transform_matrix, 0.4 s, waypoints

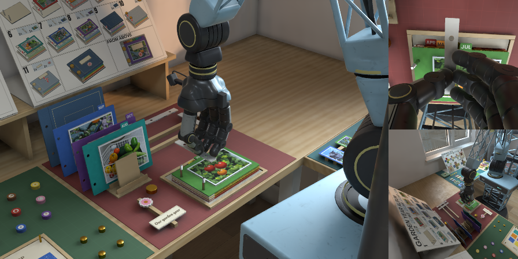R 495 51 82, 0 0 -100, 12 -99 0, 0, tips 0 -12 176, 30 6 178, 0 7 178, -30 6 178. Camera -335 735 747, 68 -54 -50, -62 -78 0
matrix: 0.993 0.116 0.005 0.495 0.116 -0.993 -0.004 0.051 0.004 0.004 -1.000 0.082; gripper: 0.000; thumb: 0.000 -0.012 0.176; index: 0.030 0.006 0.178; middle: 0.000 0.007 0.178; ring: -0.030 0.006 0.178

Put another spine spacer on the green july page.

matrix: 0.993 0.115 -0.003 0.440 0.115 -0.993 -0.001 0.088 -0.003 0.001 -1.000 0.084; thumb: 0.000 -0.002 0.172; index: 0.030 0.002 0.176; middle: 0.000 0.001 0.176; ring: -0.030 0.003 0.176
